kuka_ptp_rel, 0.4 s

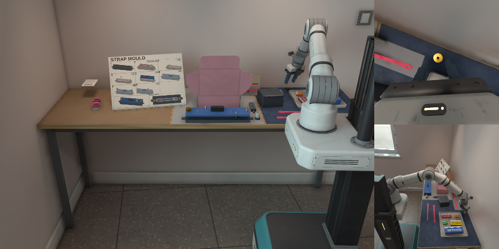R joints 97 60 67 19 39 -48, 12 -746 63, 16 -30 -94, -89 -47 -1, 46. Torso joints 490. Base. Camera 535 1388 839, 5 -89 -45, -100 -5 -1

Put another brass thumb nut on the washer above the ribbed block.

PTP_REL {A1 -0.05, A2 0.70, A3 -0.51, A4 0.07, A5 -0.18, A6 -0.03}
